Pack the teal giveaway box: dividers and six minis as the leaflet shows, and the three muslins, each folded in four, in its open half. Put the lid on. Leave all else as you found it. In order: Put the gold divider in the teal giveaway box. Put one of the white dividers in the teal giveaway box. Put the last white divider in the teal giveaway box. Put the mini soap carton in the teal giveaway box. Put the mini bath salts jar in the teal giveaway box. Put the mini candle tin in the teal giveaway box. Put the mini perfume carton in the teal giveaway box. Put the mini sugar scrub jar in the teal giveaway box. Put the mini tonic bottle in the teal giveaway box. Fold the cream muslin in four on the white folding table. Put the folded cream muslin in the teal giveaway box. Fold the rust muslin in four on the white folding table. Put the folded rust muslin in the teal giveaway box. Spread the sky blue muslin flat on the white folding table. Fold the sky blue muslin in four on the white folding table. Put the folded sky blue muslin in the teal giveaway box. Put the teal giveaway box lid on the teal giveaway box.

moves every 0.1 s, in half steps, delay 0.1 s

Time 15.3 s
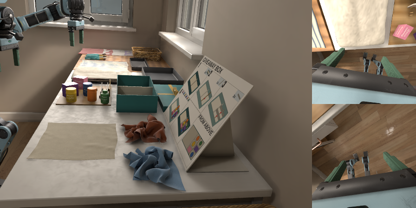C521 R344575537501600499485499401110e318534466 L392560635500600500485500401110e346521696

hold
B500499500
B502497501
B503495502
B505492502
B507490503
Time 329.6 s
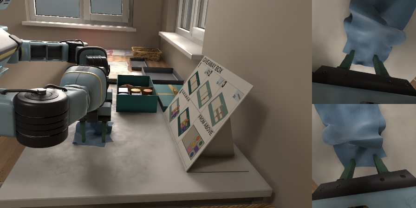C521 R456609450501600500599499513053e447554373 L450609486500600501401501486054e414556555

R503504475e498496477 L501502504500496500500
R505504473501504501500e496494473 L500502506
R503504475500504500500 L500502506501496501500
R503504475499508501500 L500502506501494501500
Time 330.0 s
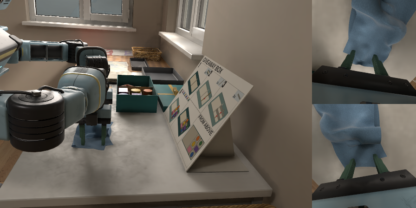C521 R456609445500600500599499511053e447553368 L450609487501600500401501484051e413556556

R502504476499510501500 L500502506500490500503
R502504476499512501500 L500502506500488500500
R502504476499512501500 L500502506500488500500
R503504477499512501500 L500502506500488500497
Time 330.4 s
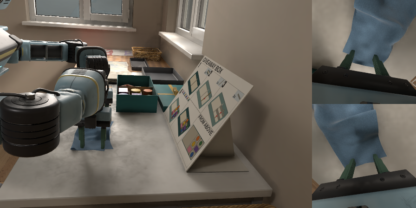C521 R457609441501600500600499506053e446553364 L450609488500600501402501479054e413556556

R505504479500510500500 L500502506500490500500
R502504484500508500500 L500502506500492500500
R500504489
R500504494499502501500
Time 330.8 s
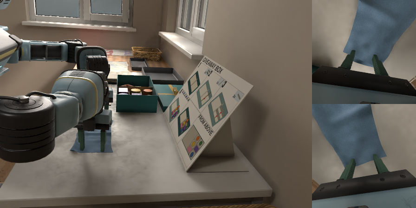C521 R457609436501600500600499497053e445553360 L450609489500600501404501471051e412556557

hold
hold
L500502500501498501503
hold
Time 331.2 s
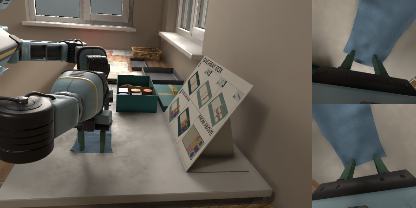C521 R457609436501600500600499496053e445553360 L450609489500600501405501470052e412556557

L500502500500500500500
L500502500500500500497
hold
hold
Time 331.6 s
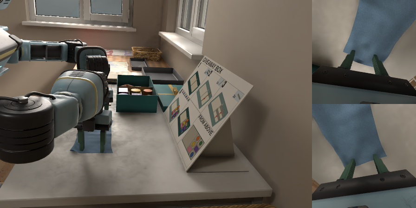C521 R457609436501600500600499496053e445553360 L450609489500600501405500469051e412556557

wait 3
R500504500 L500502497500502500503
R500504506 L502502493
R500504508 L502502490499500501497
R498504510 L502502487
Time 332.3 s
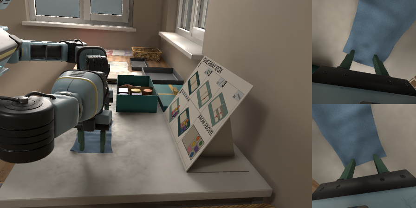C521 R457609436501600500600499496053e445553361 L450609489500600501405501470054e412556557

R497504511 L502502487500500500500
R498504513 L502502487
R497504511 L502502490
R498504507 L502502493
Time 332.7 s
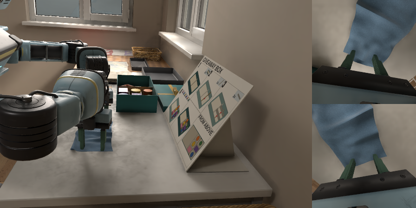C521 R457609438501600500600499496053e446554363 L450609486500600501405500470051e414557555

R499504504 L501502496500500500503
R500504503 L501502496
hold
L500502500499500501497
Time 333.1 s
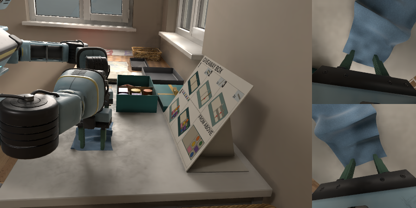C521 R457609440501600500600499496053e446554364 L451609485500600501405501470054e414557554

hold
hold
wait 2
R500498500 L500496500
R500490500501500501497 L500490500500498500500
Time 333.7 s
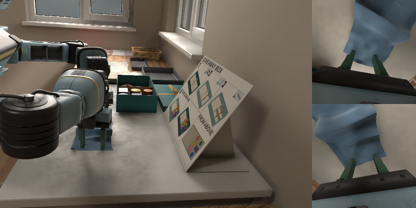C521 R457609440501600500600499496053e446554364 L451609485500600500405500470051e414557554

R500478497501498501500 L500476500
R499466496500496500500 L500466500500496500500
R497460494500496500500 L501462499500494500500e504474496
R496462490500496500500 L501466496500490500500
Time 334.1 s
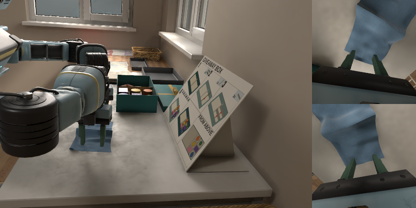C521 R457605439500600500600500498050e446552363 L451605485500600500405500468051e415555554

R496464482500494500500 L500470492500480500500
R493464476500490500495e493476476 L500472489500470500500
R491466470499490501500e492474474 L502474487500464500500
R489466469499492501500 L500476486500462500500
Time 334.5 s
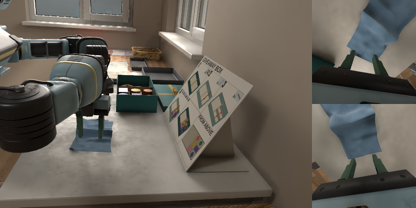C521 R456597436500600500600500502045e445547360 L451598484500600500411500455051e416550553

R489466469500492500500 L500478486500464500500
R488468467500490500495 L502478484500464500500
R489468466500490500500 L500480483500462500500
R489470466500492500500 L500484483500462500500
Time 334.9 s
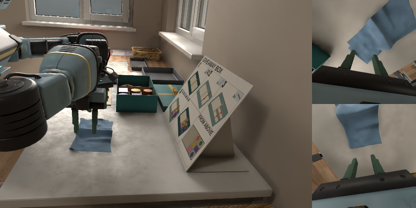C521 R454591430500600500600500508040e443544353 L451594481500600500424500435051e417548550

R488474464 L502488482500464500500
R489478463500498500496 L502492479500464500500
R487480463 L500496477500464500500e510492482
R487480463 L500498477500464500500e509490483
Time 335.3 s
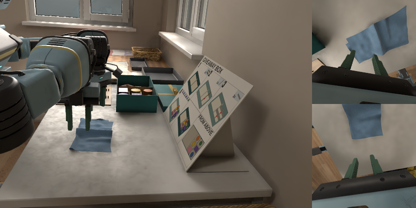C521 R451584421500600500599500513036e440542346 L451590477500600500448500415051e419547547

R487482463 L499500476500464500500e510492479
R487482463499500501496 L501500475500462500500
R488482462 L501502475499462501500
R488482462 L502500476499464501500
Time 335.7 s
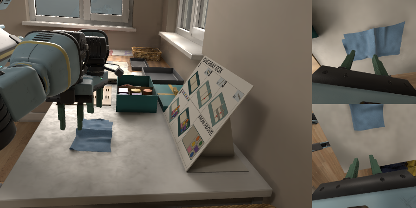C521 R448580413500600500599500513032e436540339 L451590472500600501473501404051e422545543

R487484463 L500500477500466500500
R487484466e478488471 L500500480500468500500
R492488474 L502500484500476500500
R496492484500500500497 L502500490500484500500
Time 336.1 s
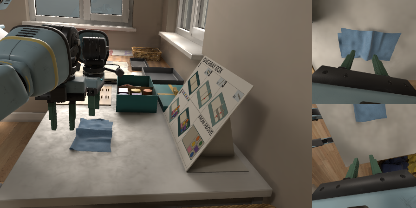C521 R445576405499600500599501513032e431539332 L451590467499600500499500400051e424545539

hold
R499498499
L499500499
hold
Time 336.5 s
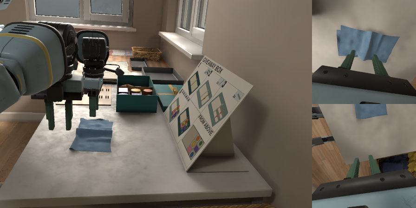C521 R445575403499600500599501513029e430538330 L452590465499600500506500400051e424545537

hold
hold
L500506500500500500497
L500514497500498500496
L499524496
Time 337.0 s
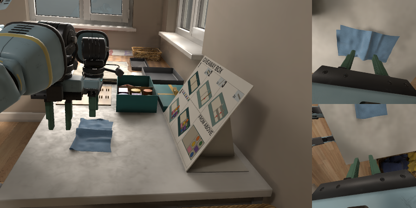C521 R445575403499600500599501513029e430538330 L452590465499600500506500400051e424545537

L500532494
L499538493500498497500
L499540493500498497497e500514500
L497538494
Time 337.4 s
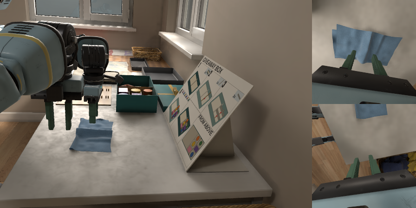C521 R445575403499600500599501513029e430538330 L452596464499600500507500400047e424549537

L500534497500498500500
L500532497
L500528497
L500522500
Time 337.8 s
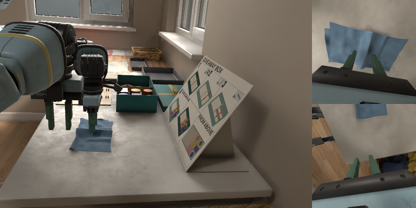C521 R445575403499600500599501513029e430538330 L451605463500600500509500400044e425552536

L500520500
L500516500
L500512500
L501506501
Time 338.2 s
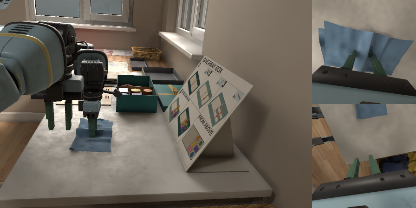C521 R445575403499600500599501513029e430538330 L451609463500600500509500400044e425554536

L500504500
hold
hold
L501504501500500500496
hold
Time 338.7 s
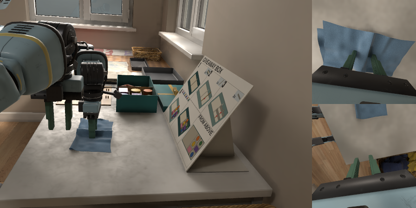C521 R445575403499600500599501513029e430538330 L451609463500600500509500400044e425555536

L499504501500500500496
hold
hold
L500504500
L500504500500500500496
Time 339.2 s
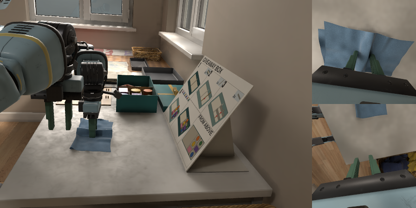C521 R445575403499600500599501513029e430538330 L451609463501600500509500400036e424555536

hold
L500504500500500500496
hold
hold
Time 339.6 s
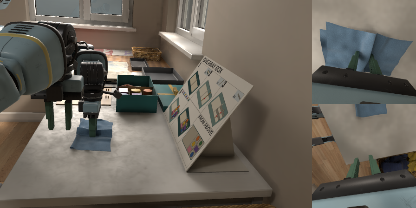C521 R445575403499600500599501513029e430538330 L451609463501600500509500400029e424555536

hold
L500504500501500501496
hold
L499504501500500500497
hold
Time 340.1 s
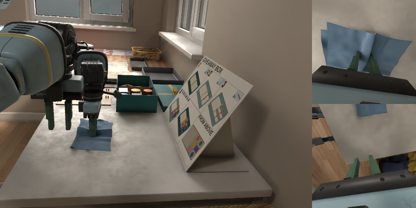C521 R445575403499600500599501513029e430538330 L451609463500600500509500400025e425555536

hold
hold
L500504500500500500496
hold
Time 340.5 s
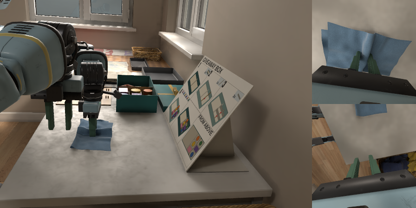C521 R445575403499600500599501513029e430538330 L451609463501600500509500400022e424555536

L500504500500500500496
hold
hold
hold
